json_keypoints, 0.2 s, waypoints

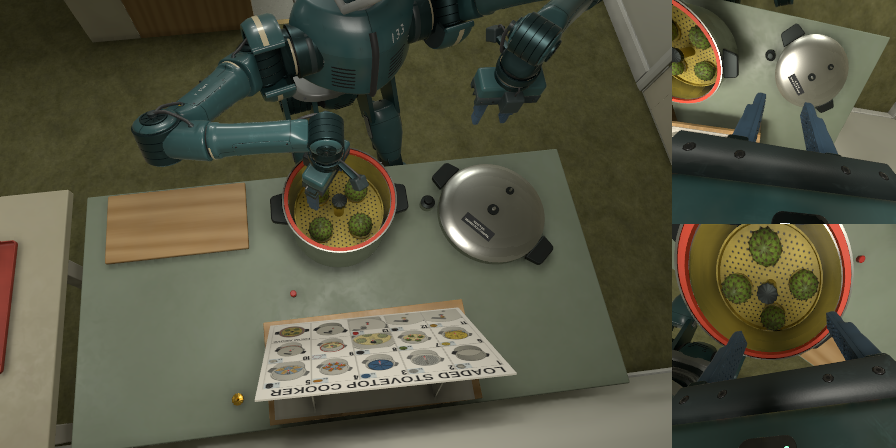R 351 -188 1044, 0 -1 -100, 64 -77 1, 96. L 387 135 1186, 0 0 -100, 29 96 0, 43. Base. Camera 746 -326 1962, -31 13 -94, 36 93 1
{"right": {"points": [350.6, -187.1, 1164.3, 313.8, -143.9, 1043.8, 387.8, -232.8, 1044.8]}, "left": {"points": [387.3, 135.5, 1306.3, 396.6, 164.9, 1186.1, 378.2, 105.0, 1186.4]}, "base": [0.0, 0.0, 0.000]}

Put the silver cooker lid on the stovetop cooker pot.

{"right": {"points": [346.2, -118.4, 1152.3, 311.7, -72.6, 1032.1, 381.8, -164.7, 1032.5]}, "left": {"points": [418.6, 158.9, 1290.2, 442.0, 204.1, 1170.0, 395.2, 112.7, 1170.5]}, "base": [0.0, -0.2, 0.000]}
